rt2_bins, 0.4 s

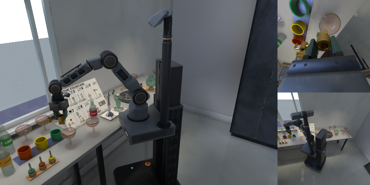R 554 14 225, 1 0 -100, -95 33 0, 40. Base. Camera 421 1119 811, -29 -87 -40, -95 32 -2

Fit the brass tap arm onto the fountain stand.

0 75 82 158 130 128 30 252 128 128 128
